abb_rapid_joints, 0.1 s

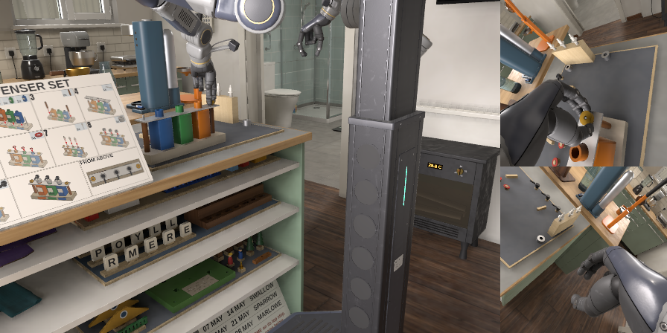R joints 92 70 -57 113 83 -91 -2, 388 -375 1146, 0 0 -100, 97 26 0, 34, tips 15 22 124, 24 72 126, 6 71 125, -10 40 66, -21 39 59. L joints 37 105 -112 108 74 -32 37, 459 55 1026, 0 1 -100, -70 71 1, 18, tips 14 -31 124, 23 -64 125, 6 -63 125, -10 -42 57, -22 -41 51. Torso joints 662. Base. Camera -580 916 1247, 67 -67 -32, -71 -70 -3
T_ROB_R: MoveAbsJ [92.1,69.7,-56.5,113.1,83.5,-90.7,-2.4], vmax, fine, tool0;
T_ROB_R: g_MoveTo 34.3;
T_ROB_R: Set_thumb [14.9,22.2,124.2];
T_ROB_R: Set_index [23.7,71.6,125.6];
T_ROB_R: Set_middle [6.2,71.4,125.2];
T_ROB_R: Set_ring [-9.9,40.1,65.8];
T_ROB_R: Set_little [-21.1,39.4,59.1];
T_ROB_L: MoveAbsJ [37.3,104.8,-112.4,108.4,74.3,-32.1,37.1], vmax, fine, tool0;
T_ROB_L: g_MoveTo 17.9;
T_ROB_L: Set_thumb [14.5,-30.6,124.1];
T_ROB_L: Set_index [23.1,-64.3,125.4];
T_ROB_L: Set_middle [6.3,-62.8,125.4];
T_ROB_L: Set_ring [-10.3,-41.6,56.6];
T_ROB_L: Set_little [-21.7,-41.3,51.0];
Set_torso [662.2];
Set_base [0.0,0.0,0.0];

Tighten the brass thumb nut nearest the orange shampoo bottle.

T_ROB_R: g_MoveTo 34.4;
T_ROB_R: Set_thumb [15.1,22.3,124.2];
T_ROB_R: Set_index [23.6,71.6,125.6];
T_ROB_R: Set_middle [6.2,71.5,125.2];
T_ROB_R: Set_ring [-10.0,40.0,65.7];
T_ROB_R: Set_little [-21.5,39.3,58.5];
T_ROB_L: MoveAbsJ [40.1,99.3,-108.2,103.9,91.9,-33.8,4.5], vmax, fine, tool0;
T_ROB_L: g_MoveTo 2.6;
T_ROB_L: Set_thumb [14.7,-40.3,121.1];
T_ROB_L: Set_index [22.8,-59.6,124.3];
T_ROB_L: Set_middle [6.0,-57.8,123.8];
T_ROB_L: Set_ring [-10.4,-42.8,55.8];
T_ROB_L: Set_little [-21.1,-41.0,51.2];
Set_base [-0.3,-0.1,0.0];
